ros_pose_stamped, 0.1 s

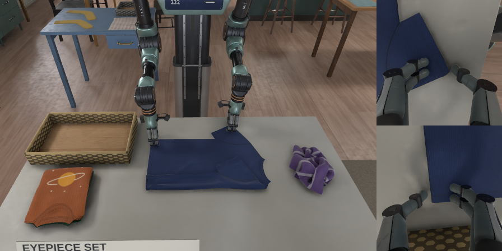R 359 -172 19, 6 10 -99, 100 0 6, 41, tips 0 -31 145, 12 28 146, -12 28 146. L 268 177 18, 6 -12 -99, -100 -1 -6, 42, tips 0 31 145, 12 -28 146, -12 -27 146. Base. Camera 1240 -32 872, -75 1 -66, 1 100 0
right_pose: {position: {x: 0.3592, y: -0.1722, z: 0.0186}, orientation: {x: -0.705, y: -0.706, z: -0.058, w: 0.014}}
right_gripper: {position: 0.0412}
right_thumb: {thumb_x: 0.0000, thumb_y: -0.0306, thumb_z: 0.1452}
right_index: {index_x: 0.0115, index_y: 0.0276, index_z: 0.1463}
right_middle: {middle_x: -0.0115, middle_y: 0.0278, middle_z: 0.1461}
left_pose: {position: {x: 0.2676, y: 0.1768, z: 0.0184}, orientation: {x: 0.706, y: -0.705, z: 0.066, w: 0.021}}
left_gripper: {position: 0.0416}
left_thumb: {thumb_x: 0.0000, thumb_y: 0.0313, thumb_z: 0.1449}
left_index: {index_x: 0.0115, index_y: -0.0276, index_z: 0.1462}
left_middle: {middle_x: -0.0115, middle_y: -0.0272, middle_z: 0.1464}
base: {forward: 0.0000, left: 0.0000, turn_left: 0.000}

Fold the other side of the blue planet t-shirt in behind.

right_pose: {position: {x: 0.3662, y: -0.1722, z: 0.0162}, orientation: {x: -0.705, y: -0.706, z: -0.060, w: 0.012}}
right_gripper: {position: 0.0336}
right_thumb: {thumb_x: 0.0000, thumb_y: -0.0267, thumb_z: 0.1452}
right_index: {index_x: 0.0115, index_y: 0.0245, index_z: 0.1463}
right_middle: {middle_x: -0.0115, middle_y: 0.0246, middle_z: 0.1461}
left_pose: {position: {x: 0.2757, y: 0.1768, z: 0.0160}, orientation: {x: 0.705, y: -0.705, z: 0.068, w: 0.019}}
left_gripper: {position: 0.0231}
left_thumb: {thumb_x: 0.0000, thumb_y: 0.0273, thumb_z: 0.1449}
left_index: {index_x: 0.0115, index_y: -0.0236, index_z: 0.1462}
left_middle: {middle_x: -0.0115, middle_y: -0.0222, middle_z: 0.1464}
